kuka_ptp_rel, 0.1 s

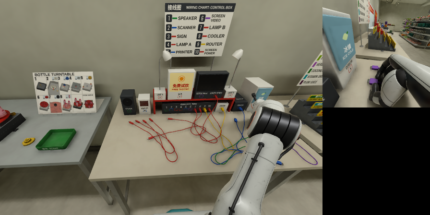R joints 41 43 76 -64 31 106, 667 -599 0, 48 -16 -86, -20 -98 7, 5, tips 25 45 154, 26 83 156, 9 62 95, -14 58 85, -30 58 77. Torso joints 341. Base. Head -3 37. Camera 29 150 622, 80 -4 -60, -5 -100 0

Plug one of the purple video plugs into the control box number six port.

PTP_REL {A1 -0.01, A2 -0.13, A3 -0.03, A4 0.22, A5 0.11, A6 -0.31}
GRIP(0.0)
SET_middle({middle_x 0.0, middle_y 0.0, middle_z -2.0})
SET_ring({ring_x 0.1, ring_y 0.4, ring_z -1.9})
SET_little({little_x -0.2, little_y 0.6, little_z -1.5})
